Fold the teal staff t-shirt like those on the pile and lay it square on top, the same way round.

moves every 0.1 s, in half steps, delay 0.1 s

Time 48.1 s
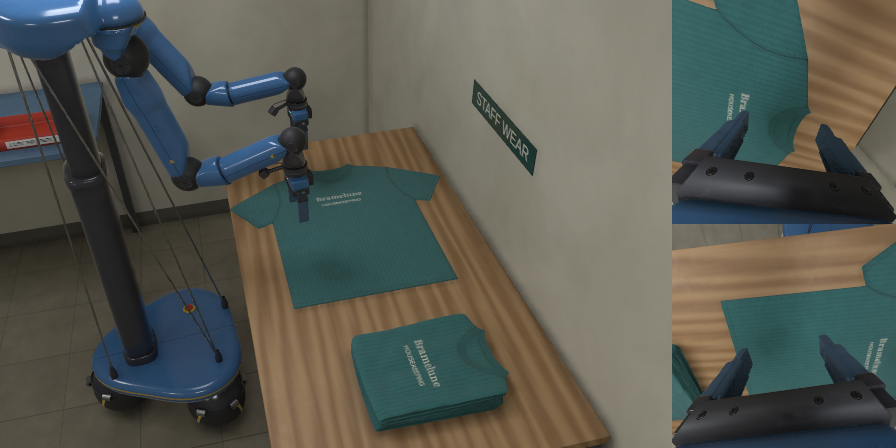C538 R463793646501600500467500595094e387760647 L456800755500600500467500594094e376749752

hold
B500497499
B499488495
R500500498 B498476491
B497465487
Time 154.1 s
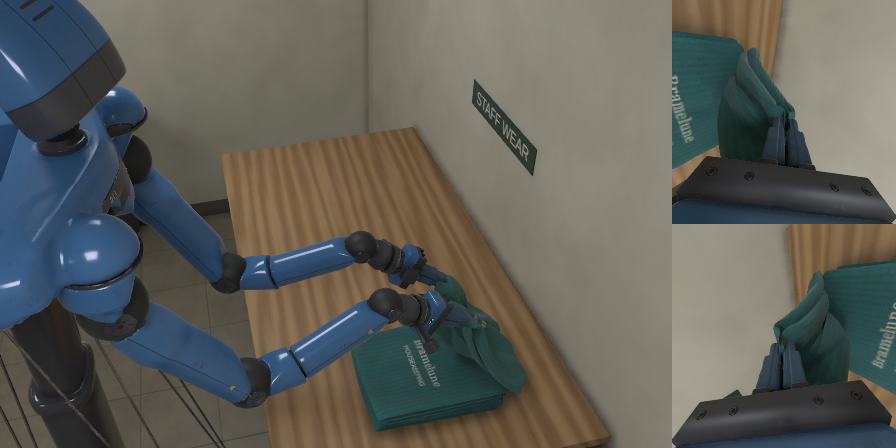C538 R564781524577553535448584486008e450762465 L556780555584554508552416513007e428765548

R470526491 L470526493498500502500
R472526493 L470526493
R472524493500500500500 L472526493
R470526493500500502500 L472526493
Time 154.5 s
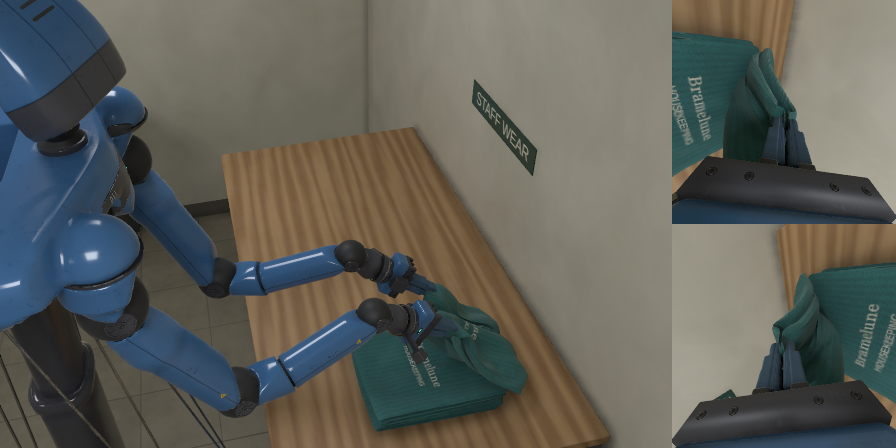C538 R558786522577554534447584486008e444766462 L549786553584554507553416514007e422768548

R472526495 L472526493500500502500
R472526495 L472526493
R472528493 L472526493
R472526491500500502500 L472526493
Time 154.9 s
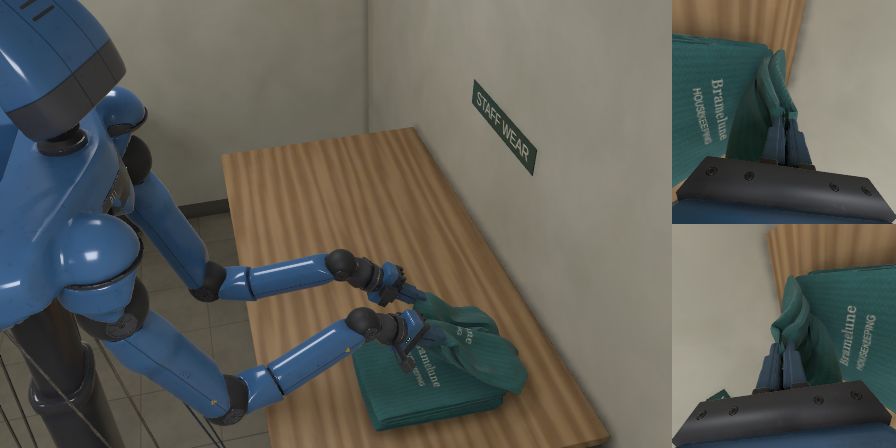C538 R551793521576555534446583486008e437769459 L543793552583555507554417514007e414771547

R472526491 L470526493500500502500
R472524493 L470524493
R472526493 L472526495
R472526493 L472526495
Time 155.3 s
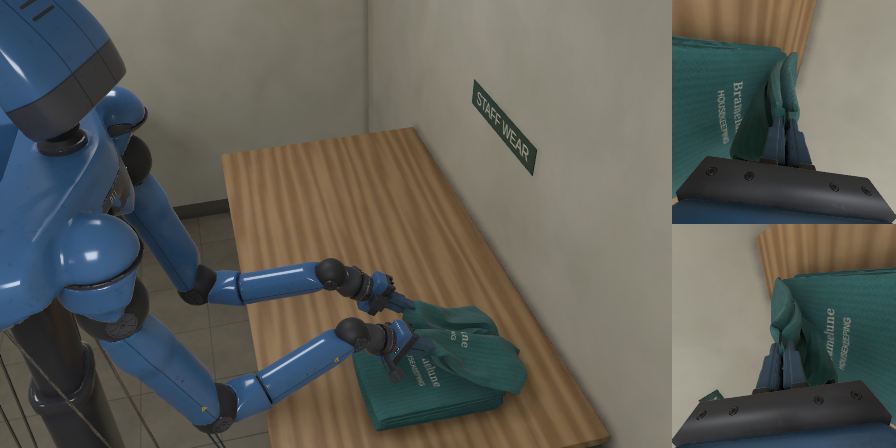C538 R546799519576556534446583486008e433771457 L537798550583556507555418514007e409772547

R472526491498500502500 L472526495500500502500
R472526491498502502500 L472526495
R472526491 L472526495
R472526491 L470526495502498500500
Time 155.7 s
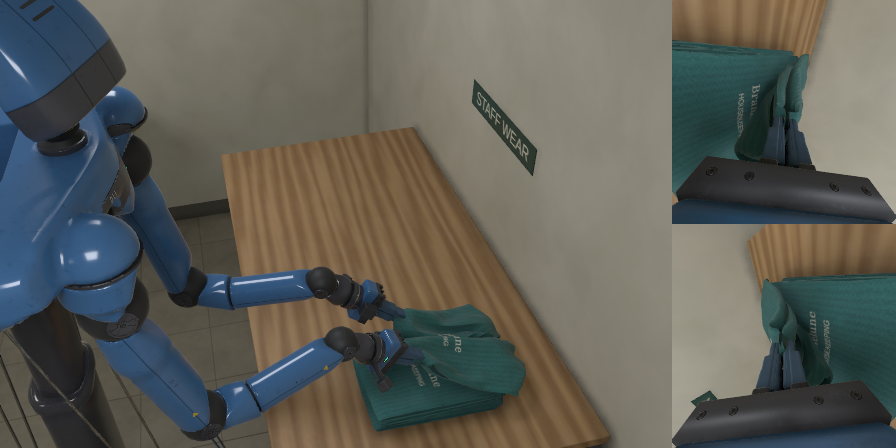C538 R540805517575557533445582485008e428772454 L531804549582557507555418514007e403774546

R475526489 L470526495
R475526489498502502500 L472526497500498502500
R475524489 L472524499
R475524487 L472524501502500502500
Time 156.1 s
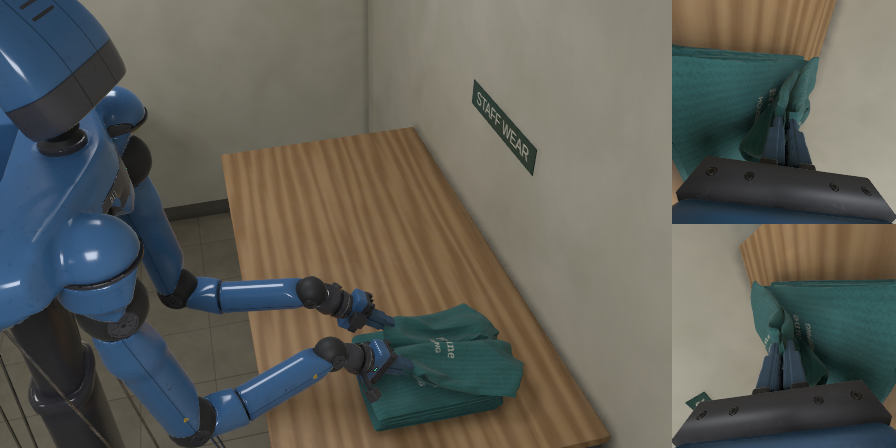C538 R534811515575557532444582485008e423774451 L525810548582557509556418515007e397775546

R477522485500502500500 L474522503502498502500
R481520485498504500500 L476520503
R483518483 L478518505502498500500
R485518481498502500500 L478518509502496500500
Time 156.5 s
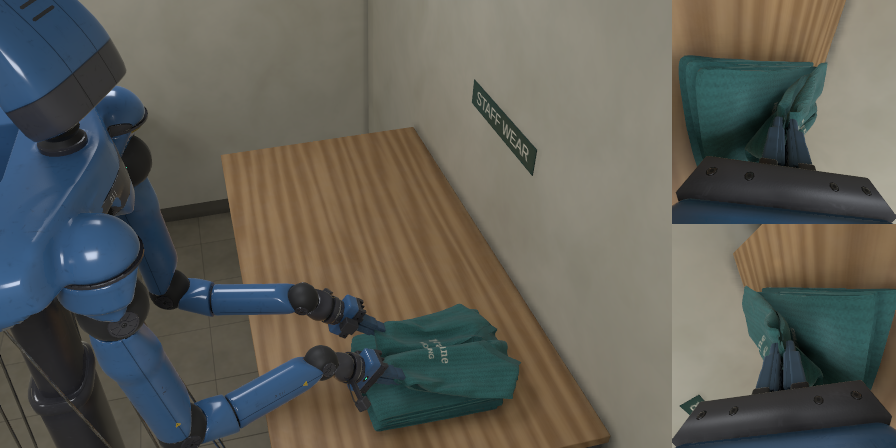C538 R528816512576558530444581485008e418775448 L518816549581558510556419515007e391775547

R487516481498504500500 L479516511502496502500
R489514481498504500500 L479514511504496502500
R489512481496504500500 L479514511
R489512481496504500500 L482512509502496500500
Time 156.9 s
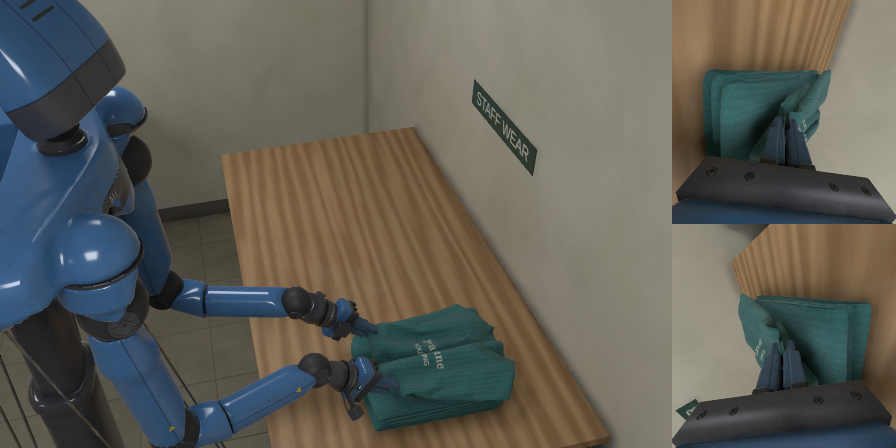C538 R526820508576558528444581485008e416775446 L514819551580559514557419515007e388775547

R491512482498504500500 L483510511502496502500
R491512482498504500500 L483512511504496502500
R493510484498504500500 L483510511
R493508486498504500500 L486508509502498500500
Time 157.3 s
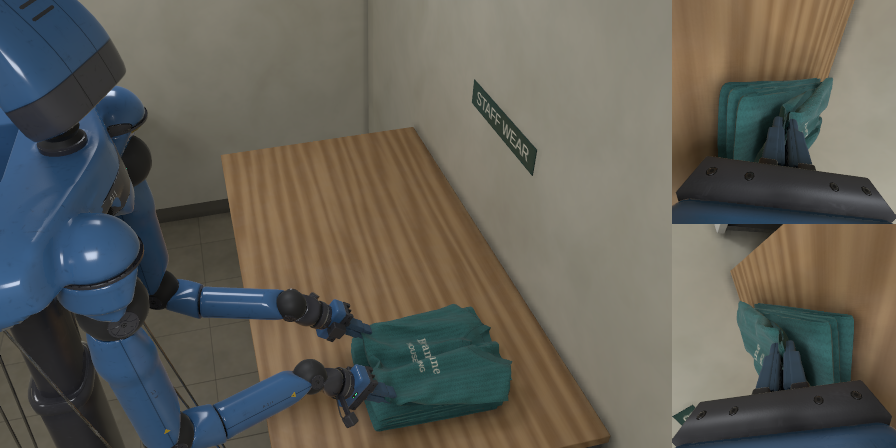C538 R524822504577559524443581485008e413775445 L510822554579559517557419515007e385775547

R495508486 L490508508502498500500
R494506490498502500500 L490508506502498500500
R494506492 L490506506
R494506492 L492504506502498502500
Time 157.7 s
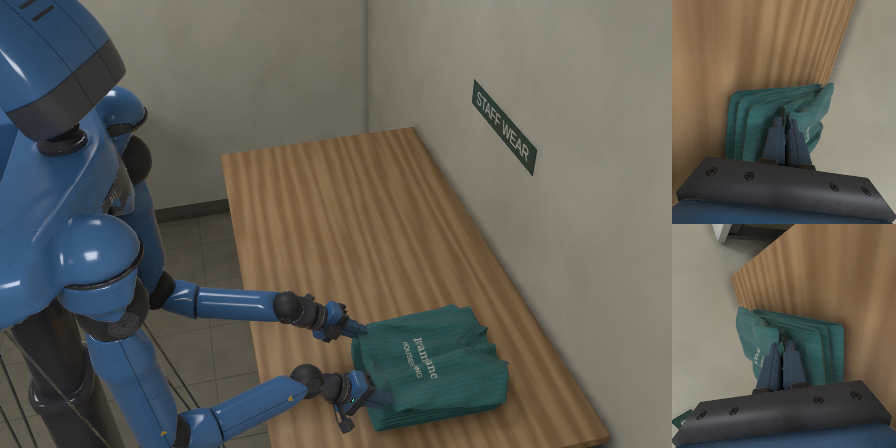C538 R522824501578559521443581485008e412775444 L508824555579559519557419515007e383775547

R496504492500502500500 L494504504
R496502496 L496502502
hold
hold
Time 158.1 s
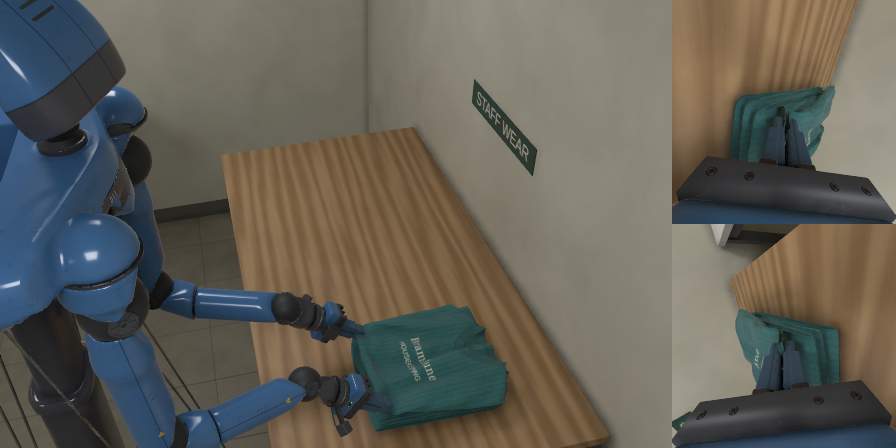C538 R522825500578559521443581485008e411775443 L507825556578559520557419514007e382775547

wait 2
R500498498500500500524 L500500500500500500524
hold
R500500500
hold
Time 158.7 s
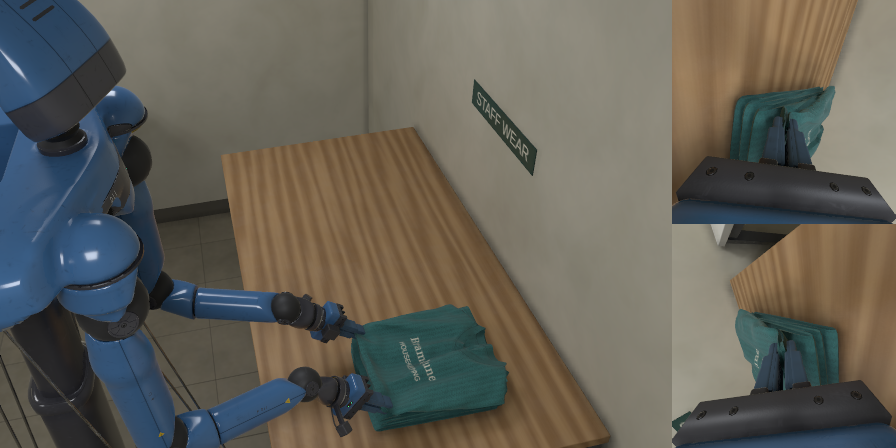C538 R522825499578559521443581485018e411775443 L507825556578559520557419515011e382775547

hold
hold
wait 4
R496498500 L496500498
R492498498 L492500498500498498500
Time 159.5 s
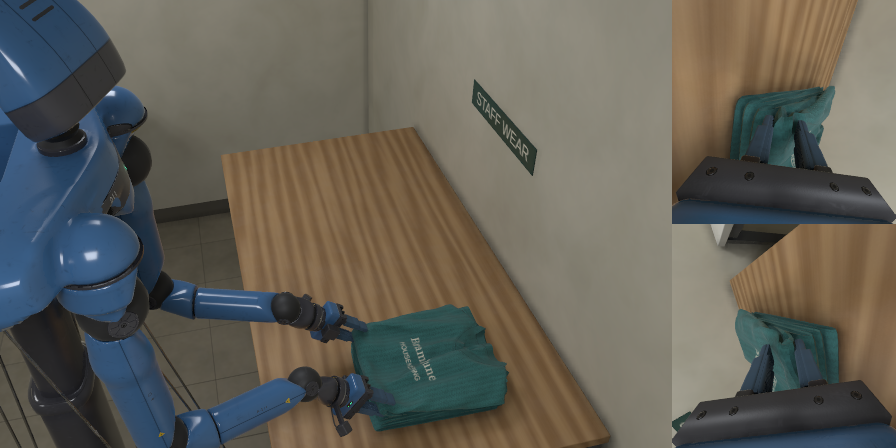C538 R521825499578559521443581485032e411775443 L506825556578559520557419515031e382775547

R486498495 L486500497
R480498495 L480498495500500500500
R474498495498500500500 L474498495498500502500
R470498493498500502500 L470498493498500504500
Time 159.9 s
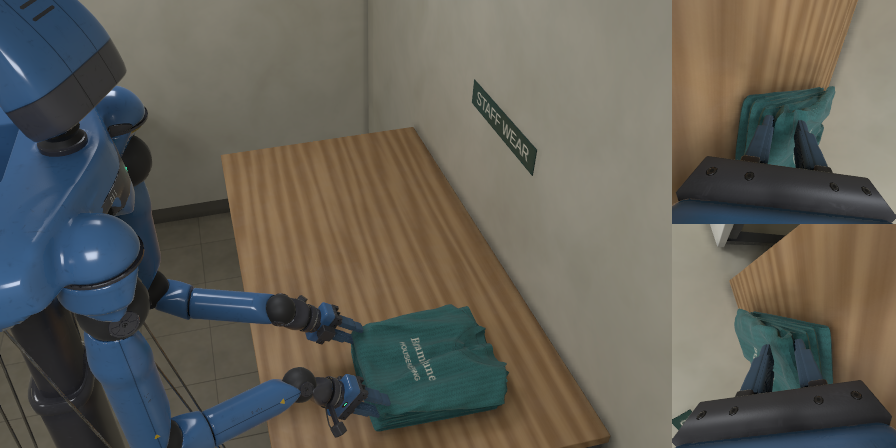C538 R518825499578559520443581485032e409775441 L503825556578559521557419515031e379775547

R464494492500500504500 L464494490500500504500
R458488490498500508500 L458488490500500506500
R461480488498500510500 L460480490498500510500
R468472490498498510500 L468472492495502512500
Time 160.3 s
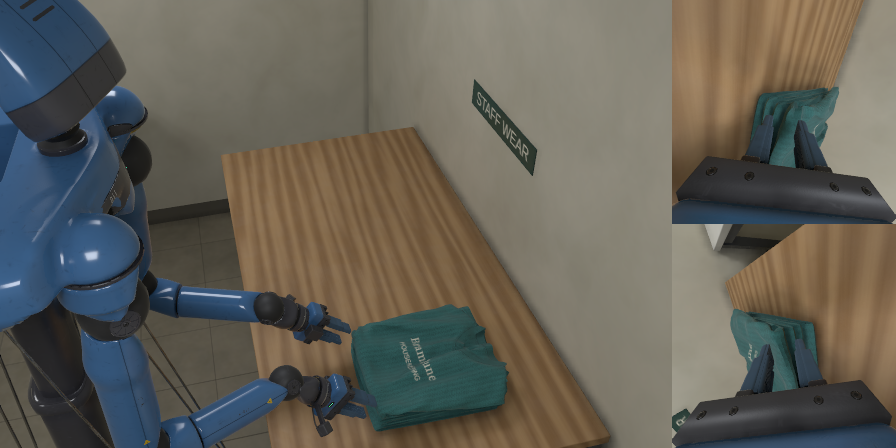C538 R510823497575563519439578484032e403775437 L495823554575563520560422516031e372774548

R476464493499498512500 L476464495493502512500
R482454495501496514500 L482456499493504512500
R486450495501494516500 L486450501491506512500
R492448496501494516500 L490448502491506512500
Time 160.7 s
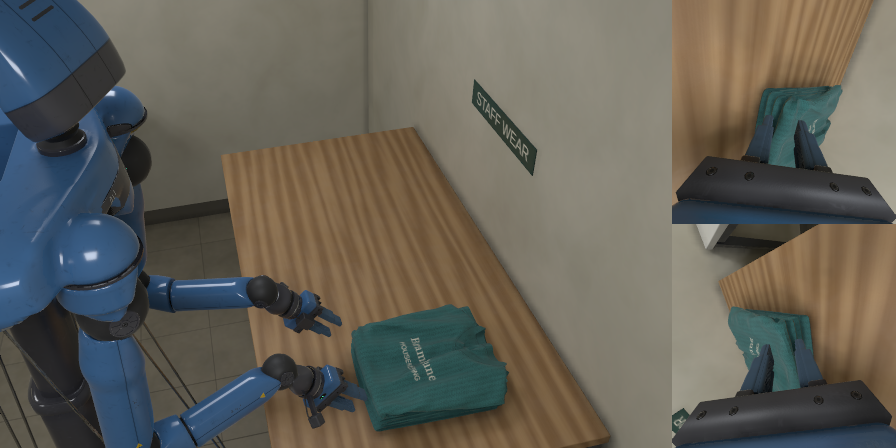C538 R504813495567571522431570482032e400775435 L489813553569571514569430518031e368774547

R496448496501494514500 L494446502491506512500
R500450496501496512500 L498448502490506510500
R502450498503496512500 L500450502490504510500
R504450498503494514500 L502452504492504510500
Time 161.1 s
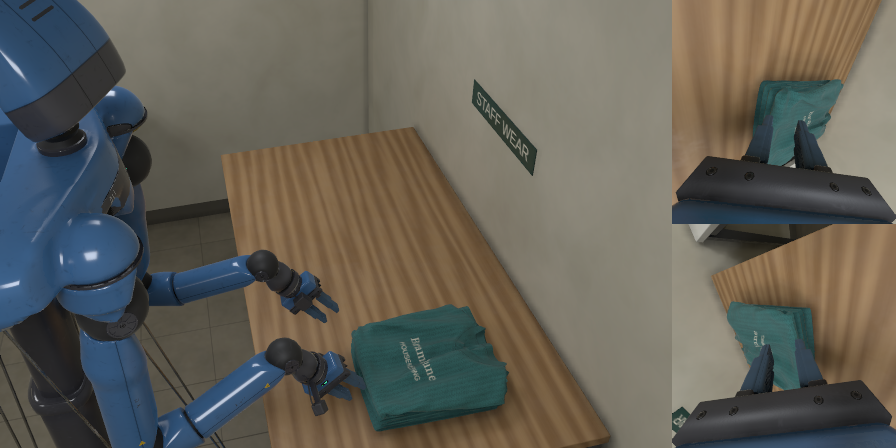C538 R503803494560576525426564480032e402775437 L488803553564576506574436520031e371774546

R504450498503494514500 L504452504492506510500
R506450498503496512500 L504450504490506510500
R508450498503496512500 L506450506490506510500
R508450500505494512500 L508450506490504510500
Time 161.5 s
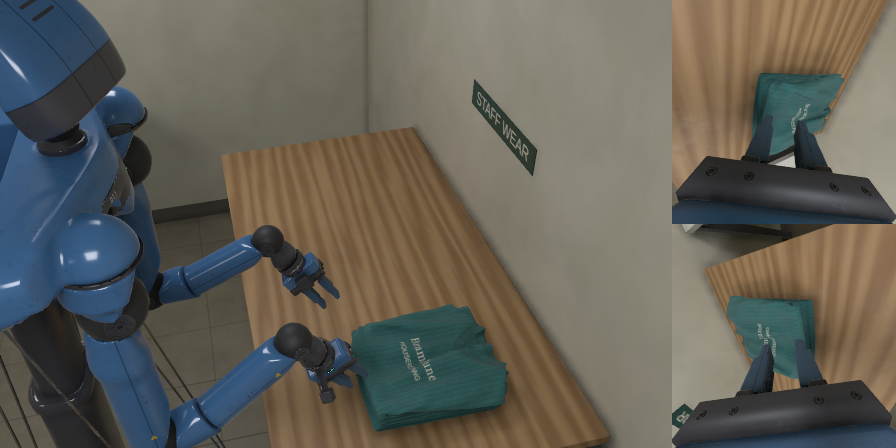C538 R504791494551581530421557479032e409775441 L488792554559581498579443521031e380775546

R510452500505496512500 L508450506490504508500
R512454501503496512500 L510452506492504508500
R512458503504496510500 L512458507492504508500
R512462503506496510500 L512462507492504506500
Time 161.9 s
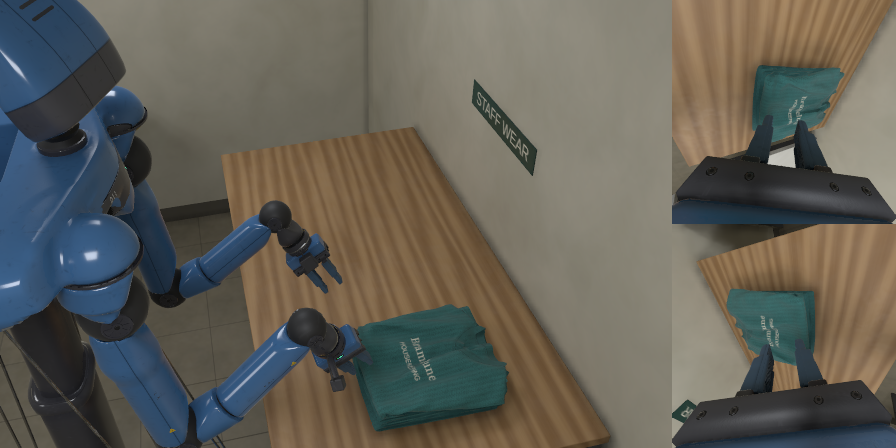C538 R507781494542584534417551478032e419775446 L490781556553584490583450522031e392775548

R512468501506496508500 L510468506492504504500
R510472500504498506500 L508472504494504504500
R508478502502498504500 L508478502496502502500
R506484500502498504500 L506484502496500502500
